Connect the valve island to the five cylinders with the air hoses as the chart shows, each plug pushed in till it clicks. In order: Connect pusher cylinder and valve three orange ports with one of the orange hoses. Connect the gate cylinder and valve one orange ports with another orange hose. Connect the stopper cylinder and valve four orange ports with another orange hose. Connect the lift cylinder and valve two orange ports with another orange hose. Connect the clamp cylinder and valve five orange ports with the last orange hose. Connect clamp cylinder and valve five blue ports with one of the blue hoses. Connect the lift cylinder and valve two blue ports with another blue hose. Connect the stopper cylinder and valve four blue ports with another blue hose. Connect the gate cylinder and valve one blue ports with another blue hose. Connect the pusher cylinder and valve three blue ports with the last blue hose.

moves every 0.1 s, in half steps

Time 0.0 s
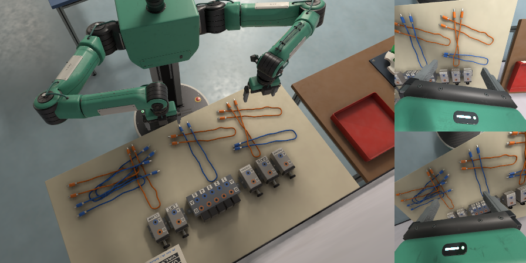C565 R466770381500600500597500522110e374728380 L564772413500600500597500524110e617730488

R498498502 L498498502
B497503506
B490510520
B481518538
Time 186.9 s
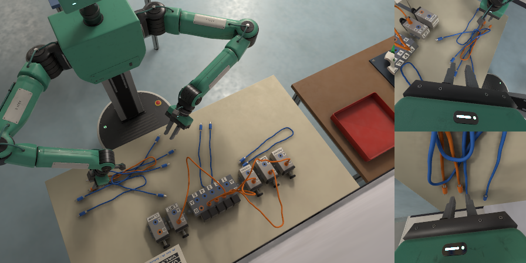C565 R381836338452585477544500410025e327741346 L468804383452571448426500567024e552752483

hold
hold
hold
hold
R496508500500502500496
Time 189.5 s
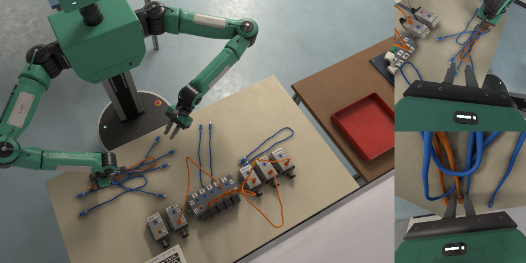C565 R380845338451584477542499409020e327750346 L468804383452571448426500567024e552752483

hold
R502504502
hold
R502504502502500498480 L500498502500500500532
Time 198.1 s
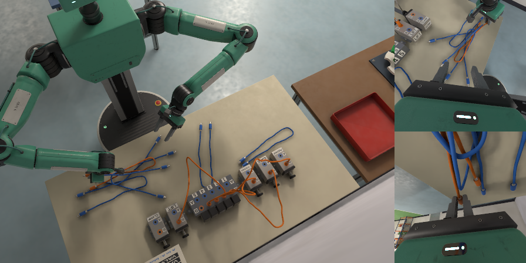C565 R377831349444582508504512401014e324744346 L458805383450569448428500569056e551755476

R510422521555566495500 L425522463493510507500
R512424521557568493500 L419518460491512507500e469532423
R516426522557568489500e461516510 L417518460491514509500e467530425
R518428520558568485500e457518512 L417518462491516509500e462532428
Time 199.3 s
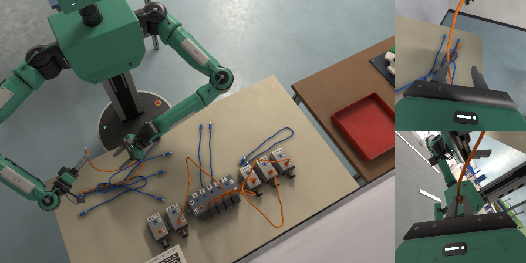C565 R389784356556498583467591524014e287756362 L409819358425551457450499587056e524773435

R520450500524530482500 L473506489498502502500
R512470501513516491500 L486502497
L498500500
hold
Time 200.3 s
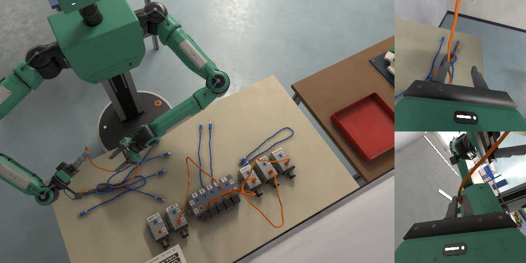C565 R392777356566483574479590539014e282757366 L406820356425550458451499587056e522775433

hold
hold
R508498501e511496491 L505500488
R518496498e522496484 L507502472
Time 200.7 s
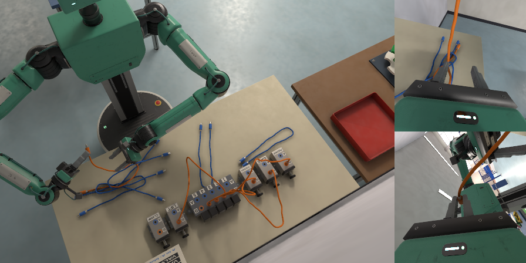C565 R393777356566484574479590539014e283756365 L406820355425550458451499587056e521775433

R527494492 L494502455
R531496491 L475502447
R531496491 L456502452
R529494493 L447500461498498500500
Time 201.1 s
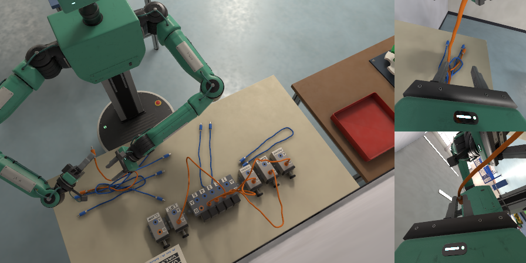C565 R399777353565484574479590539014e288756362 L402821345424550458451499587056e514776427

R524492496 L454498474
R520494498 L469498485
L486498495
R506496503
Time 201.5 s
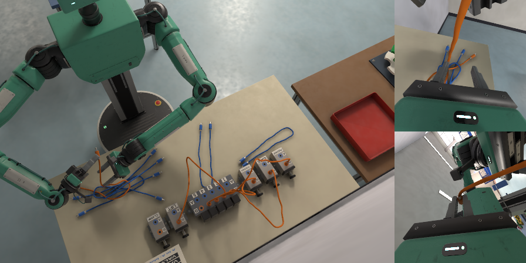C565 R403776352566484574479590539014e291757360 L395821340425550457450500587056e507776422

hold
R502496504498500498500
hold
hold
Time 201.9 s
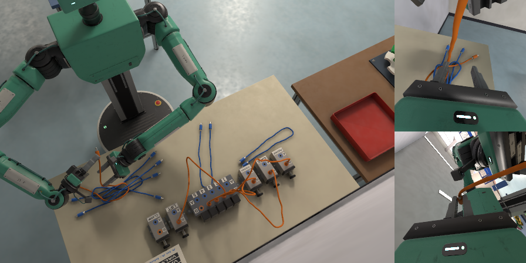C565 R403776352566484574480590538014e291757360 L395821340425550457450500587056e507776422

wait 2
L498498504
L498500504500500500461
L498508504
R500494504 L500520504
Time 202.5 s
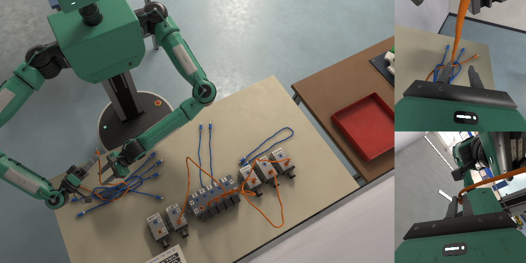C565 R403776352566484574480590538014e291757360 L395821340425550457450500587031e507777422

R502478504 L498532504
R502458504 L498542502
R502434504 L498548504
R502416504e492472503 L496548504
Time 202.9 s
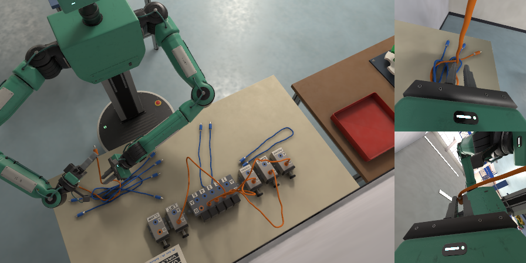C565 R403769352566484574479590538014e289755360 L394829340425549457450500587017e505783423

R504400504e494464501 L498536504
R502396502 L498524504
R502396502 L500508502500500500500
R502396502
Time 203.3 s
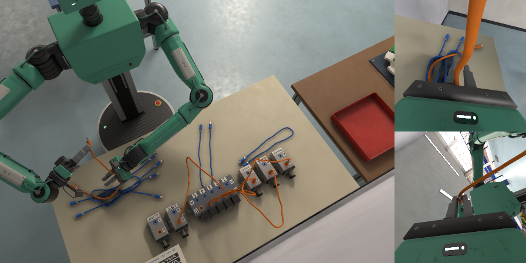C565 R403748352566484574479590538014e288748361 L394835340425550457450500587017e504787423

R500392504
R500390504e506464499 L502506504
R502384504
R504398502
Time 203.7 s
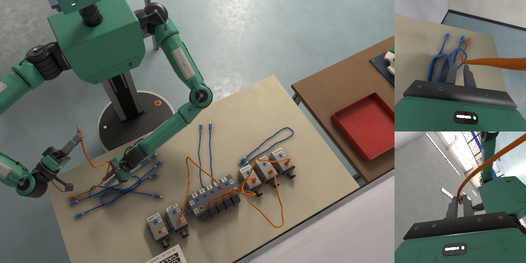C565 R403726352565484574480590538014e288741362 L394836340425550457450500587017e503787423

R502402502
R502402502
R502404502e514468495
R502414504e516466496
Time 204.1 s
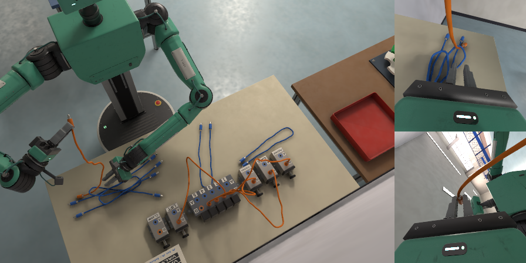C565 R403705352565484574480590538014e290735361 L394836340425550457450500587017e503787424

R502434504
R502454504
R502474502
hold
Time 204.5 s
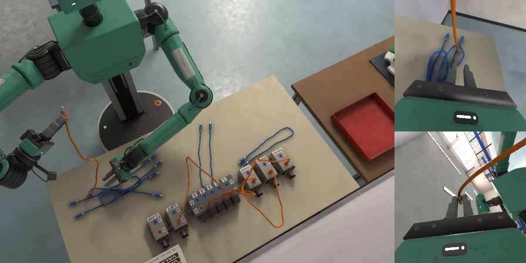C565 R403695352565484574479590538014e292731361 L394836340425550457450500587017e503787424

hold
hold
hold
hold
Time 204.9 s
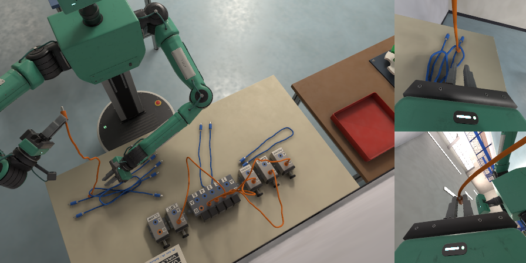C565 R403695352565484574480590538014e292731361 L394836340425550457450500587017e503787424

hold
R500484504 L500498504500500500511
R500464504
R502438504
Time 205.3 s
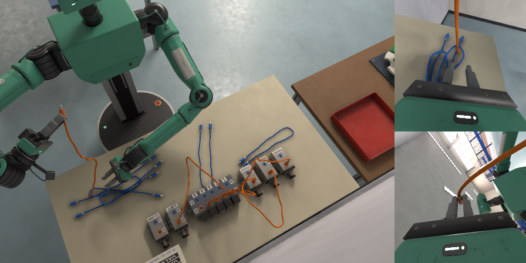C565 R402691352565484574480590538014e292730361 L394836340425550457450500587028e503787424

R504418504
R504402504e531454495
R502394504
R502394504
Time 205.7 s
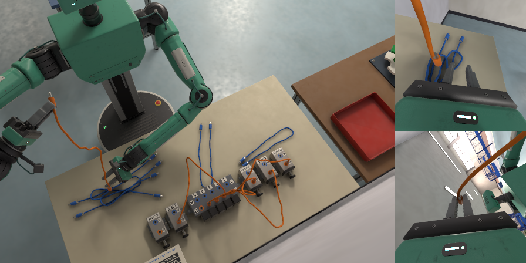C565 R403672352565484574479590537014e298721360 L394836340425550457450500587028e503787424

R504402504 L504496504
R513420513 L521490514500500498500
R524440524 L542480526502500496500e539474514
R541464538e524474500 L567470540505498492500e560452522
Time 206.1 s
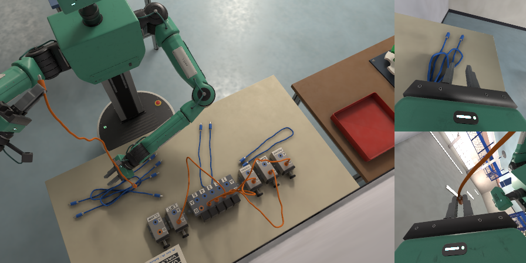C565 R405655354565484574479590538014e304713360 L398834342425551457450500587028e508784425

R552484549 L588462552507496489500e575438533
R561496558 L601458562509496485500e582436546
R568498563 L606456566510496483500e581432554
R576498567 L606458568512496481500e577430559
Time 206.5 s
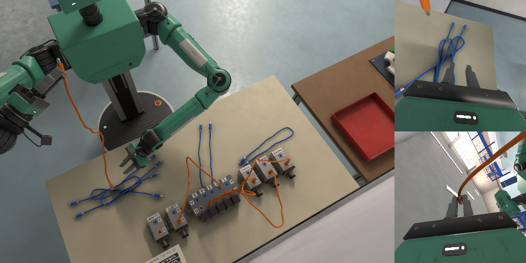C565 R417654365565484574479590538014e309709360 L418826354433561458447500585028e525770435

R582498574 L608458568512498481500e568436565
R587498578 L608460568512498481500e564436570
R589500581 L610462570514496479500
R591502583 L610464570514496479500
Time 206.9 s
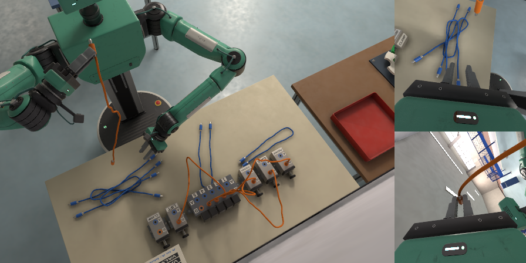C565 R435654380565484574479590538014e319705359 L441818368443573462445500583028e539756450

R589506581 L612466571514496479500
R585522576e561486494 L612468571514496481500
R578538571 L612468571514496481500
R568554565 L610472570514496483500e533466597
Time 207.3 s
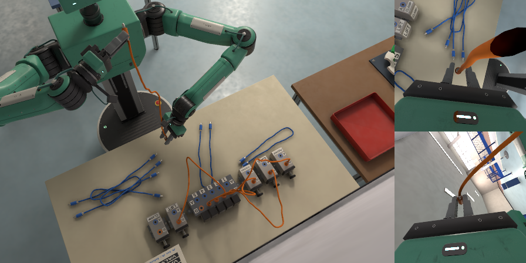C565 R454658396565484574479590538014e331702357 L465811383455583468442500581028e549747470

R561568558 L610474570512498483500e527472599
R544582542 L612478571511498485500e521482600
R524594524498500500500 L612480571511498487500e515490600
R490604497 L604484566509498489500
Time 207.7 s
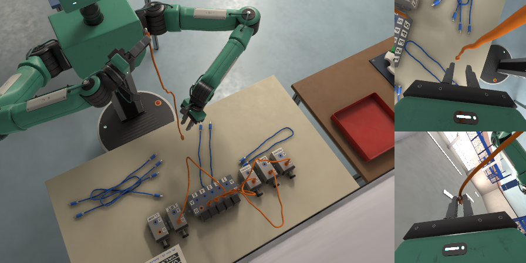C565 R465675405565484574480590538014e339710353 L489806398465590473440500580028e554742492

R460610474496498500500 L593488559507498491500
R434618452488494501500 L570494547507500493500
R417626440480486504500 L549496533
R406630433469478507500e433530504 L527498517502500498500
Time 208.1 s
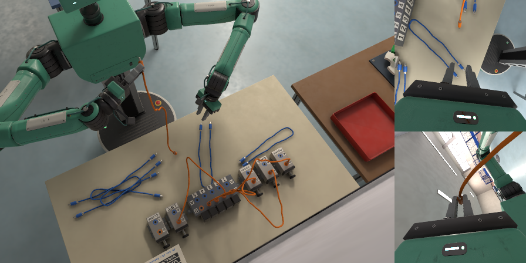C565 R453700396562490578478593530014e327724349 L505805408469592477439500580028e554744508

R400634426461474508500e445520507
R397632422453468510500e457510508
R393632420447464511500
R391626420445462513500
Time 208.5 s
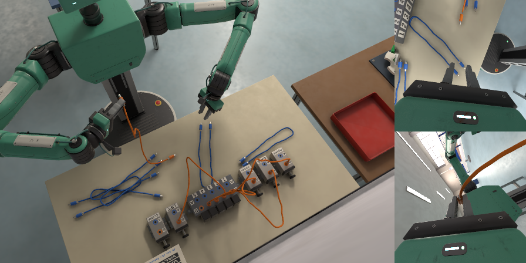C565 R432729380544520587470595494014e316727351 L506805409469592477439500579028e554744509

R395620420443462513500
R401610422445464513500e494494503
R408598427447466511500e496490504
R420580436453468510500e496492504
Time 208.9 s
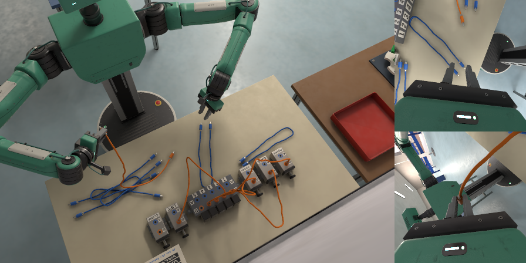C565 R412753363520555581470582451014e313727352 L506805409469592477439500579028e554744509

R433566446459472508500
R454544460469480507500
R470526473480488504500
R485510487488494503500
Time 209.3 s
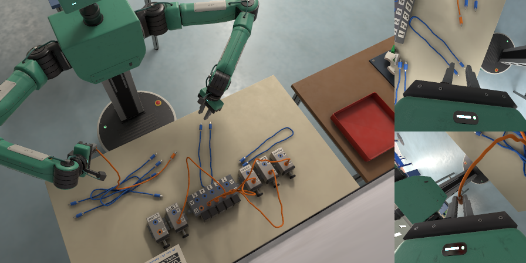C565 R402764354506573568475568431014e312727352 L506805409469592477439500579028e554744509

R492502497
R498498502
hold
hold
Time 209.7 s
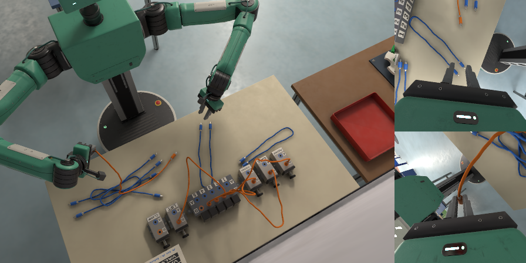C565 R401764354505574567475566429014e311727352 L506805409469592477439500579028e554744509

hold
R498498502 L498498500
R496498500 L496498500
hold
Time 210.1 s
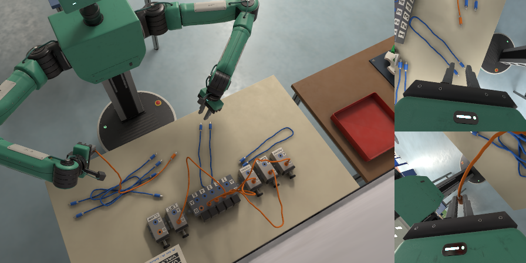C565 R401764354505574567475566429014e311727352 L506805408469592477439500579028e554744508

hold
hold
hold
hold
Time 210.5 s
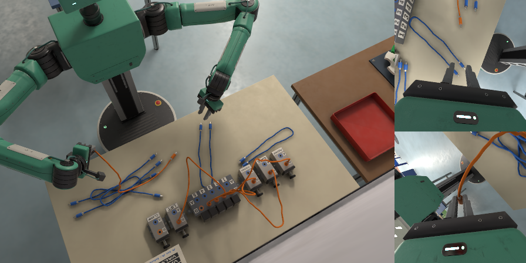C565 R401764353505574567475566429014e311727352 L506805408469592477439500579028e554744508

hold
hold
hold
hold
hold
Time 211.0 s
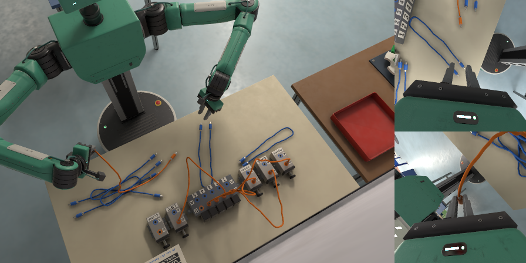C565 R401764353505574567475566429014e311727352 L506805408469592477439500579028e554744508

hold
L483502486502498496496e499486464
L465508469507496491500e499484426
L445516447512494483500e493480381
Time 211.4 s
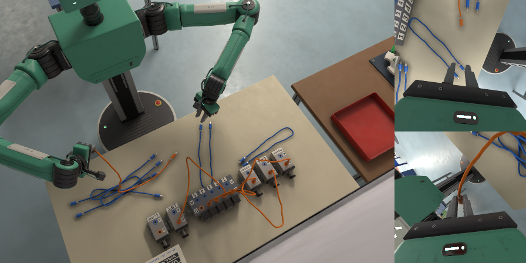C565 R401764354505574567475566429014e311727353 L501806404474594480438500578024e554742502

L430526433518492476500e480472344
L422530427527488468500e456464307
L422532429534484461500e427466290
L428536433538484457500e401472294
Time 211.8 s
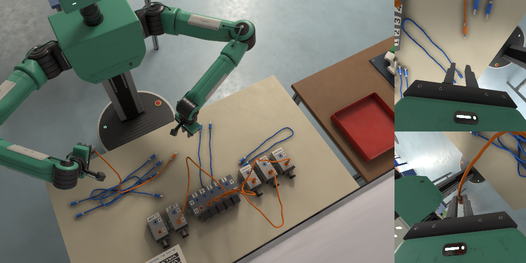C565 R401764353505574567475566429014e311727352 L486814388499600500430499572024e545735464

L431540439540482456500
L435546444544482458500
L438554450544484460500
L449560461537486467500
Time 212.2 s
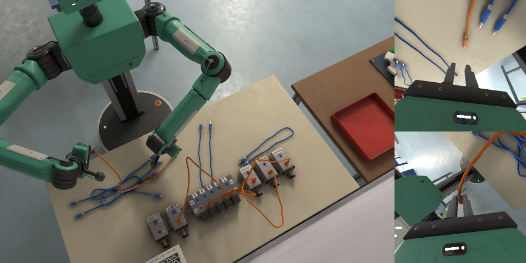C565 R400764353505574567475566429014e311727353 L472825376525591533421499562024e518737426

L462562472526490476500
L481558486513494487500
L492548497
L498526502500500500500
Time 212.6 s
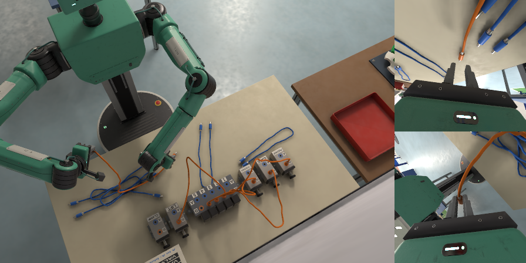C565 R401764353505574567475566429014e311727353 L468836373531585543419500558024e503747415

L500508502
hold
hold
hold
hold
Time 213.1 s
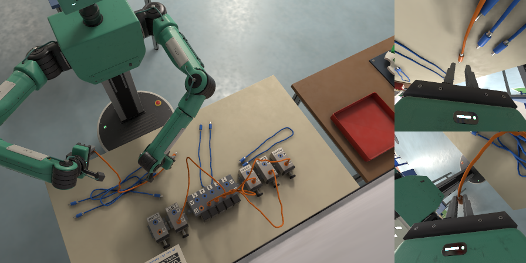C565 R400764353505574567475566429014e311727353 L468836373531585543419500559024e503748415

hold
L504498504
hold
hold
